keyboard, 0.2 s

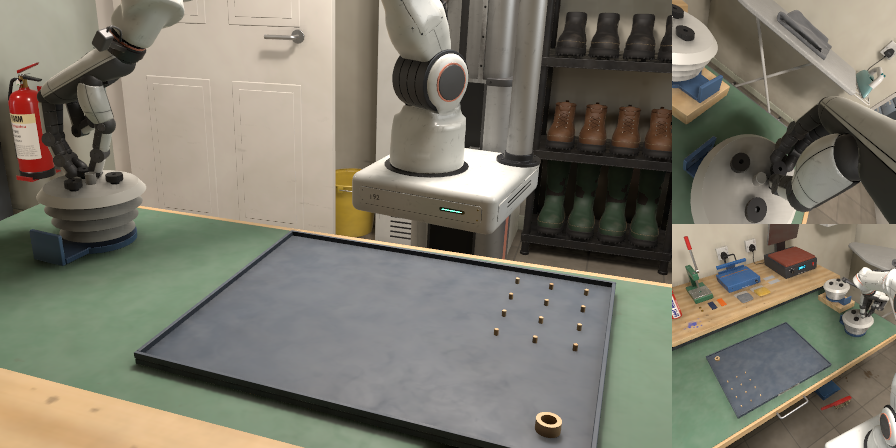R -403 321 1077, -1 100 -4, -96 1 27, 13, tips 20 45 176, 34 79 177, 7 79 177, -14 61 79, -31 59 72. Base. Camera 1263, 0 36 93, 100 0 0

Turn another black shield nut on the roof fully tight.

> e1 x13 thumb 0 3 -1 middle 0 -1 -1
